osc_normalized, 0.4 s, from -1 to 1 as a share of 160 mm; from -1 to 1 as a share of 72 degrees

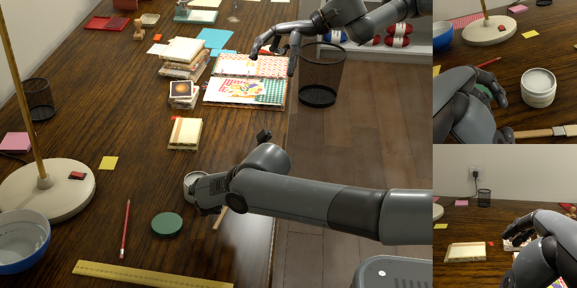R 524 -159 935, 35 44 -82, 91 -38 18, 88, tips 17 -6 124, 28 99 125, 6 100 125, -13 40 66. L 600 226 804, -3 -43 -90, -99 -8 7, 15, tips 18 -24 107, 26 -68 108, 6 -44 74, -13 -40 66. Camera 461 1013 1544, 14 -79 -59, -99 -17 -1

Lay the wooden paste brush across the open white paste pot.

[-0.003, -0.001, 0.004, 0.000, 0.000, 0.000, -0.85, 0.000, 0.000, 0.000, 0.000, 0.000, 0.000, 0.000, 0.000, 0.000, 0.000, 0.000, 0.000, -0.038, -0.165, -0.253, 0.046, -0.002, -0.008, 0.75, 0.000, -0.015, -0.003, -0.004, 0.015, -0.002, 0.000, -0.004, -0.005, 0.000, 0.000, -0.007]
